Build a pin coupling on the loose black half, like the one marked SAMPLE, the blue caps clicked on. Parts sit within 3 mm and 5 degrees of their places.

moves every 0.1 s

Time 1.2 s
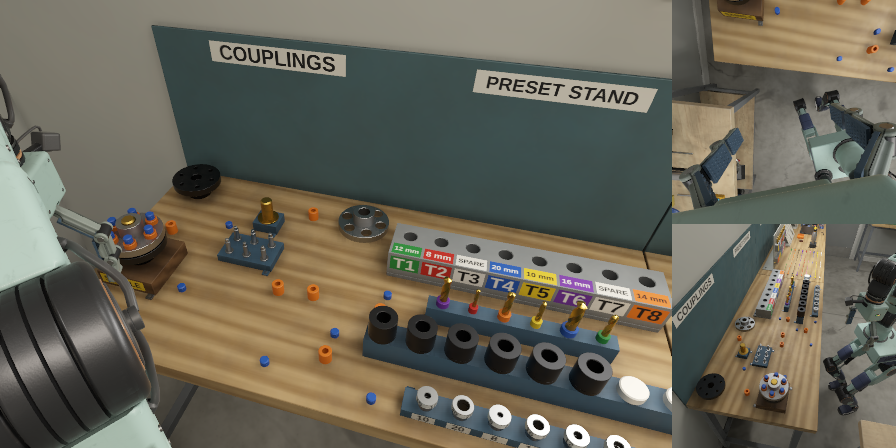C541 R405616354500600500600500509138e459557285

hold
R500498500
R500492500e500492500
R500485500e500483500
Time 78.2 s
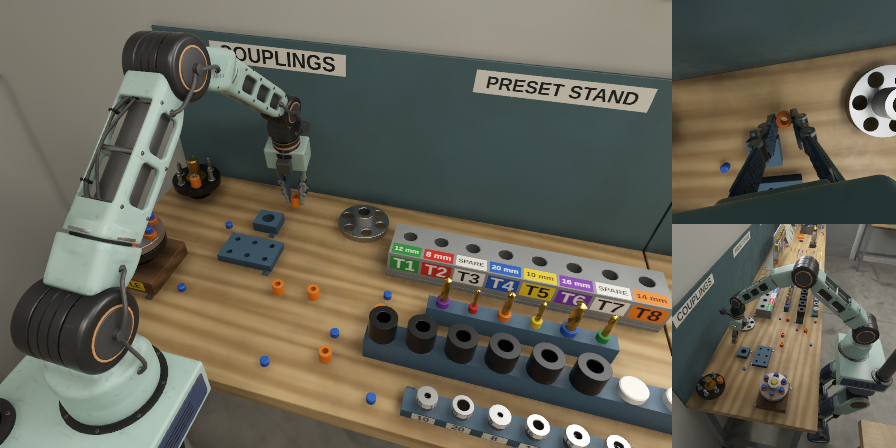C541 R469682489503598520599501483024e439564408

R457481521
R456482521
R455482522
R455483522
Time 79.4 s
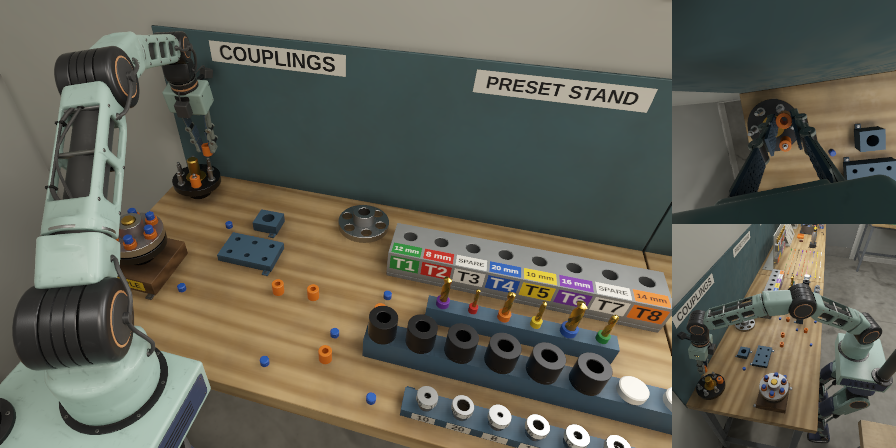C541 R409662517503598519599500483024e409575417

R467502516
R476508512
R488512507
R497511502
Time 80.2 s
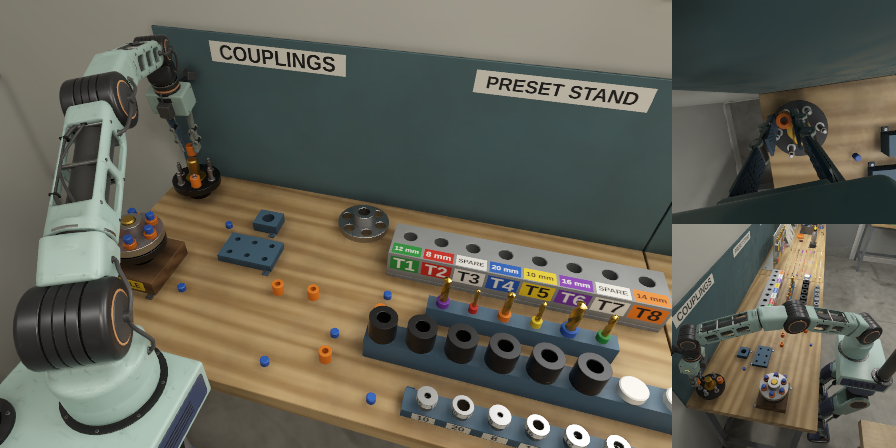C541 R398666522503598520599501483024e404586422

hold
R500501500
R500503500
R500505500
R500505500
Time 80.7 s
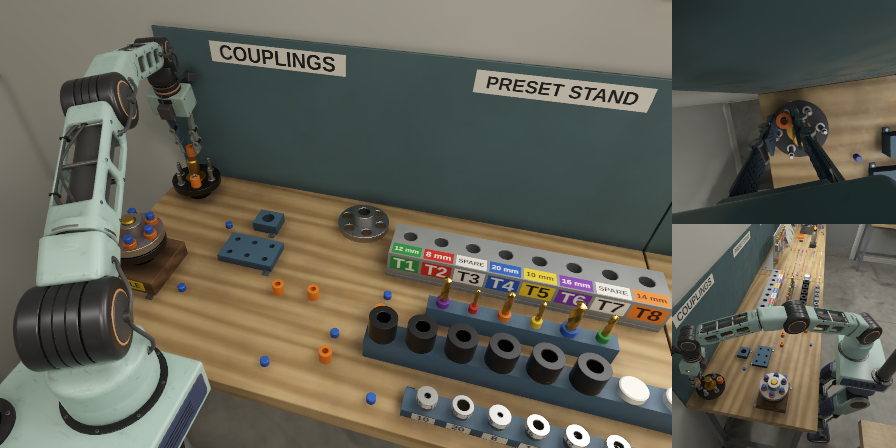C541 R398667522503598520599501483024e404586422

R500505500
R500505500
R500505500
R499505500
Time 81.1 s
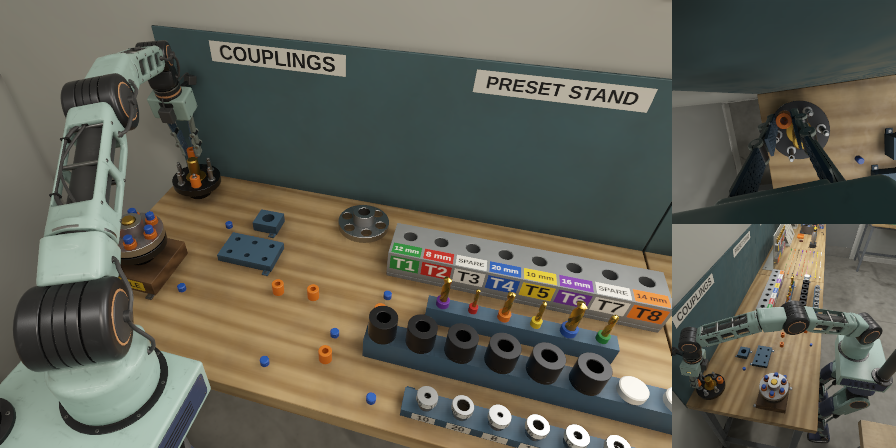C541 R398669522503598520599501483024e404587422

R499505500
R500506500
R500506500
R500504500
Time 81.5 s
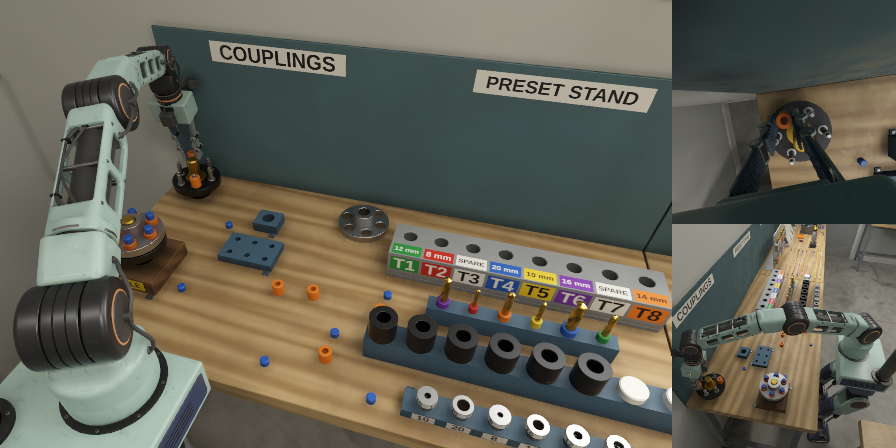C541 R398672522503598520599501483024e404587422

R500504500
R500505500
R500505500
R500505500
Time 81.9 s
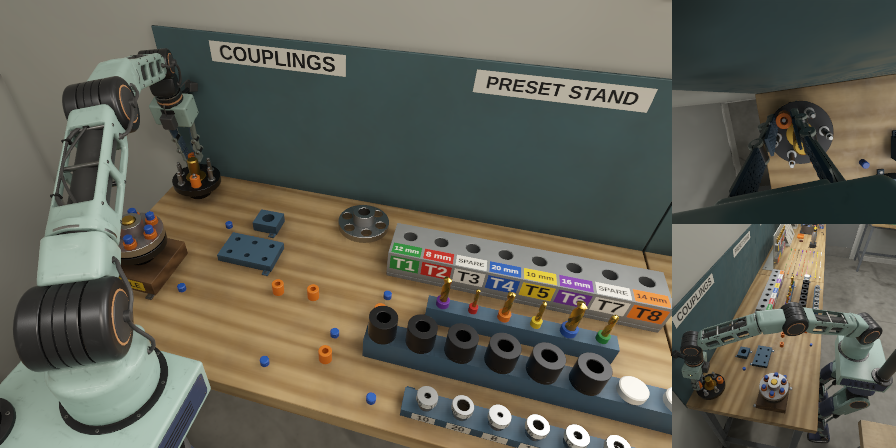C541 R398674522503598520599501483024e404588422

R500505500
R500505501
R500505501
R500505500
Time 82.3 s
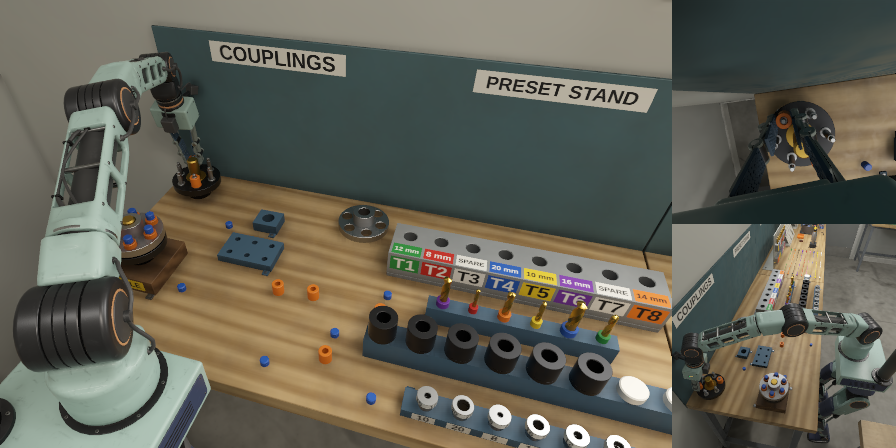C541 R398676522503598520599501483024e404589423

hold
hold
R500501500500500500510
R500501500500500500509
